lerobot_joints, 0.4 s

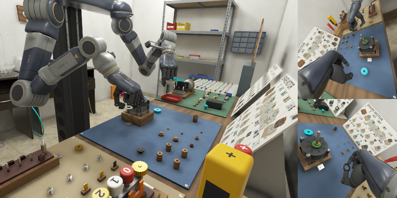R joints 65 21 -75 120 28 -86 -3, 416 -135 102, -2 3 -100, 89 47 0, 14, tips 17 26 107, 17 66 109, 6 44 66, -10 41 59, -21 41 53. L joints 58 39 -65 116 60 -91 -20, 410 140 153, 0 0 -100, -56 83 0, 12, tips 15 -28 124, 15 -66 125, 7 -43 74, -10 -40 66, -21 -39 59. Torso joints 619. Base. Camera 764 -585 332, -49 82 -32, 85 53 6
{"right_j1.pos": 64.9, "right_j2.pos": 20.6, "right_j3.pos": -75.4, "right_j4.pos": 120.0, "right_j5.pos": 28.2, "right_j6.pos": -86.3, "right_j7.pos": -2.7, "right_grip.pos": 15, "right_thumb_x.pos": 17.1, "right_thumb_y.pos": 25.7, "right_thumb_z.pos": 107.0, "right_index_x.pos": 17.5, "right_index_y.pos": 65.9, "right_index_z.pos": 108.6, "right_middle_x.pos": 6.4, "right_middle_y.pos": 44.0, "right_middle_z.pos": 66.4, "right_ring_x.pos": -10.3, "right_ring_y.pos": 41.4, "right_ring_z.pos": 59.2, "right_little_x.pos": -21.5, "right_little_y.pos": 40.9, "right_little_z.pos": 53.4, "left_j1.pos": 58.0, "left_j2.pos": 39.2, "left_j3.pos": -64.9, "left_j4.pos": 115.9, "left_j5.pos": 59.7, "left_j6.pos": -91.2, "left_j7.pos": -20.3, "left_grip.pos": 13, "left_thumb_x.pos": 15.4, "left_thumb_y.pos": -27.6, "left_thumb_z.pos": 124.4, "left_index_x.pos": 15.5, "left_index_y.pos": -66.4, "left_index_z.pos": 125.2, "left_middle_x.pos": 6.7, "left_middle_y.pos": -43.1, "left_middle_z.pos": 73.7, "left_ring_x.pos": -9.9, "left_ring_y.pos": -40.4, "left_ring_z.pos": 65.7, "left_little_x.pos": -21.1, "left_little_y.pos": -39.3, "left_little_z.pos": 59.3, "t1.pos": 619.0, "forward.pos": 0.0, "left.pos": 0.0, "turn_left.pos": 0.0}

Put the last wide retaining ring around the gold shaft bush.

{"right_j1.pos": 47.6, "right_j2.pos": 31.7, "right_j3.pos": -68.9, "right_j4.pos": 121.5, "right_j5.pos": 40.3, "right_j6.pos": -90.3, "right_j7.pos": 0.5, "right_grip.pos": 0, "right_thumb_x.pos": 17.0, "right_thumb_y.pos": 28.7, "right_thumb_z.pos": 105.1, "right_index_x.pos": 18.4, "right_index_y.pos": 60.1, "right_index_z.pos": 106.2, "right_middle_x.pos": 6.4, "right_middle_y.pos": 44.0, "right_middle_z.pos": 66.7, "right_ring_x.pos": -10.1, "right_ring_y.pos": 41.3, "right_ring_z.pos": 59.7, "right_little_x.pos": -20.9, "right_little_y.pos": 40.9, "right_little_z.pos": 53.2, "left_j1.pos": 58.0, "left_j2.pos": 39.1, "left_j3.pos": -64.9, "left_j4.pos": 115.9, "left_j5.pos": 59.7, "left_j6.pos": -91.2, "left_j7.pos": -20.3, "left_grip.pos": 13, "left_thumb_x.pos": 15.5, "left_thumb_y.pos": -27.1, "left_thumb_z.pos": 124.4, "left_index_x.pos": 15.3, "left_index_y.pos": -66.0, "left_index_z.pos": 125.0, "left_middle_x.pos": 6.7, "left_middle_y.pos": -43.2, "left_middle_z.pos": 74.0, "left_ring_x.pos": -10.0, "left_ring_y.pos": -40.7, "left_ring_z.pos": 65.2, "left_little_x.pos": -21.5, "left_little_y.pos": -39.5, "left_little_z.pos": 58.7, "t1.pos": 619.0, "forward.pos": 0.1, "left.pos": 0.1, "turn_left.pos": 0.0}
